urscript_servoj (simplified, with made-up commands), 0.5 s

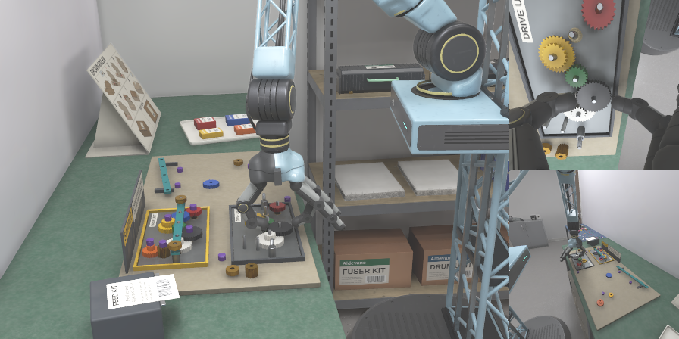R joints -10 41 36 124 -44 31 -106, 457 341 39, -4 0 -100, -100 -9 4, 48, tips 0 -37 158, 30 121 160, 0 34 161, -30 121 160. Torso joints 521. Base. Camera 407 1512 639, 8 -92 -37, -100 -7 -3
servoj([-0.1694, 0.7131, 0.6317, 2.1561, -0.7752, 0.5430, -1.8438])
rq_move(175)
set_thumb([0.000, -0.037, 0.158])
set_index([0.030, 0.121, 0.160])
set_middle([0.000, 0.034, 0.161])
set_ring([-0.030, 0.121, 0.160])
set_torso([0.521])
set_base([0.000, 0.000, 0.0000])

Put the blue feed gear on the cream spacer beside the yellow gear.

servoj([-0.0573, 0.6689, 0.6663, 2.1641, -0.7226, 0.5734, -1.9042])
rq_move(174)
set_index([0.030, 0.124, 0.158])
set_middle([0.000, 0.035, 0.160])
set_ring([-0.030, 0.125, 0.156])
set_base([0.000, 0.000, -0.0001])
